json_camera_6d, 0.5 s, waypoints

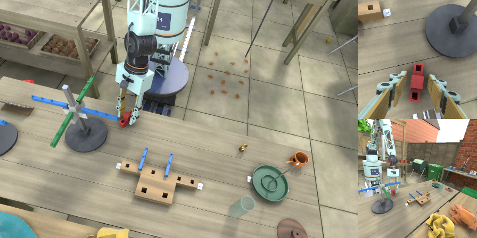R -227 -17 987, -28 72 64, -83 -52 22, 52. Base. Camera 1679, 12 -54 -83
{"arm": {"position": [-0.227, -0.017, 0.987], "rotation": [-0.483, 0.466, -0.741, -0.829, -0.516, 0.216], "gripper": 0.052}, "base": [0.000, 0.000, 0.000]}

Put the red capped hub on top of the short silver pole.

{"arm": {"position": [-0.226, -0.017, 0.987], "rotation": [-0.483, 0.466, -0.742, -0.829, -0.516, 0.216], "gripper": 0.000}, "base": [0.000, 0.000, 0.000]}
